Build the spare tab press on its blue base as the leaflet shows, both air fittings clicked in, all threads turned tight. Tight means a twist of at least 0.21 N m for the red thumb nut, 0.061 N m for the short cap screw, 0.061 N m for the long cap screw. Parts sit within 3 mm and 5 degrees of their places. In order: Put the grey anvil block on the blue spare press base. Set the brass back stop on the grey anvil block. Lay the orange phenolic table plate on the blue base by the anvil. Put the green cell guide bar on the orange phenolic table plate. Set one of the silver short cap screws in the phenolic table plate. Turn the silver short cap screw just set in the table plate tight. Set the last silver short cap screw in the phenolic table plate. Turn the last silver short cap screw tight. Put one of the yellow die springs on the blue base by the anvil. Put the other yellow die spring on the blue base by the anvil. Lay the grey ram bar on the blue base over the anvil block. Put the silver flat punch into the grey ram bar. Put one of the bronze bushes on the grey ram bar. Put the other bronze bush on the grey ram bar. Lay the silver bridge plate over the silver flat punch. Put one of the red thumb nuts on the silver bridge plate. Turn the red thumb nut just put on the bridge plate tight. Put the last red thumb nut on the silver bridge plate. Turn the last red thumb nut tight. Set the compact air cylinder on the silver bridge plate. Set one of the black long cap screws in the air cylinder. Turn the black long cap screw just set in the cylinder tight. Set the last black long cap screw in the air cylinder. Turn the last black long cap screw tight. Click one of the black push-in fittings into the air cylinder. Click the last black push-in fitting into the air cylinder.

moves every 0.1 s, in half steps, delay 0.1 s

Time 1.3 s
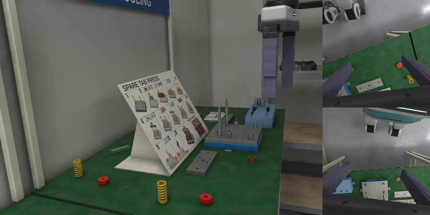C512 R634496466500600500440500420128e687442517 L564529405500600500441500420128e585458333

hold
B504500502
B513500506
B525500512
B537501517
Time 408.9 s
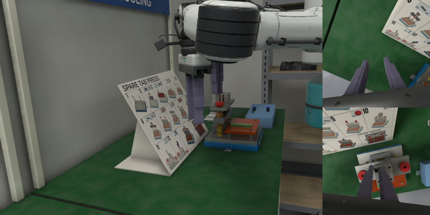C512 R549546507500600500563500577015e611480550 L520550433500600500480500598039e524495359

R500500500500392502500
R500500500500392500500
R500500500502392500500
R500500500500392500500
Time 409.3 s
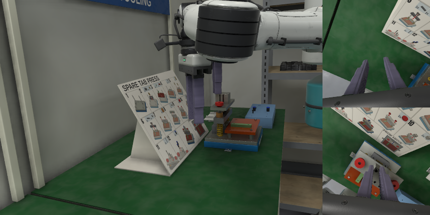C512 R549546507499600500486500599015e611483550 L520550433500600500480500598039e524495359

R500500500500392500500
R500500500500392500500
R500500498500392500500e500502500
R500500500500392500500
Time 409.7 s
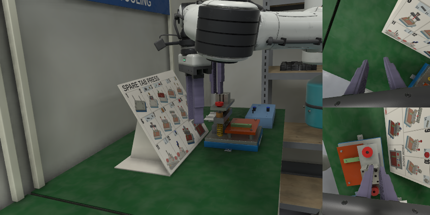C512 R549546507499600499418500557015e611485551 L520550433500600500480500598039e524495359

R500500500500392500500
R500500500500392500500
R500500500500392500500
R500500500500390500500
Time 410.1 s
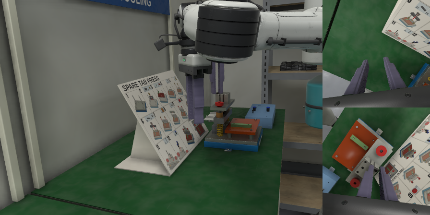C512 R549546507500600499402500479015e610487550 L520550433500600500480500598039e524495359

R500500500500390500500
R500500500500392500500
R500500500500392500500
R500500500500392500500
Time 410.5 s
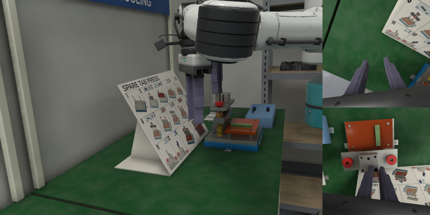C512 R549546507501600499449500414015e610488550 L520550433500600500480500598039e524495359

R500500500500392500500
R500502500500394500500
R500502500502428502500
R500500500502472502500
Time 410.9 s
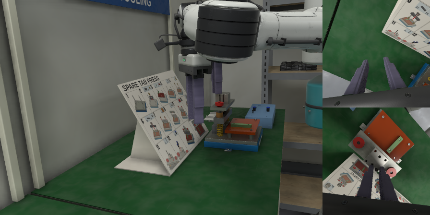C512 R549546507501600500528499404015e609490550 L520550433500600500480500598039e524495359

R500498502500496500500
hold
R500500500500500500485
hold
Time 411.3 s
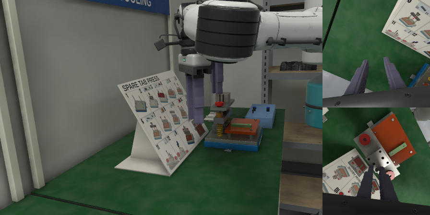C512 R549546507501600500539500408015e609490550 L520550433500600500480500598039e524495359

hold
hold
R500500500500504500500
R500500500500538500500
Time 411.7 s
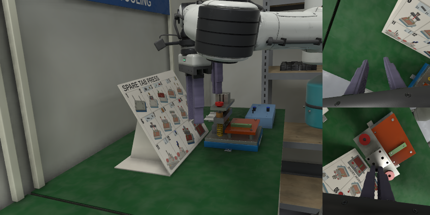C512 R549546507501600500540500408006e609490550 L520550433500600500480500598039e524495359

R500500500500580500500
R500500500500602500500e504486502
R500500500500608500500
R500500500500610500500
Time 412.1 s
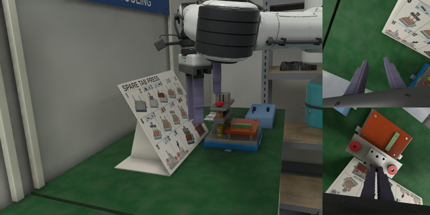C512 R549546507500600500490500400006e610488550 L520550433500600500480500598039e524495359

R500500500500610500500
R500500500500608500500
R500500500500608500500
R500500500500608500500
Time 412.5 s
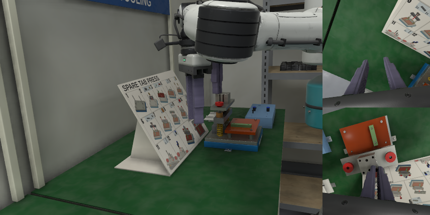C512 R549546507500600500420500440006e610487550 L520550433500600500480500598039e524495359

R500500500500610500500
R500500500500610500500
R498500500502608500500
R498500500502608500500
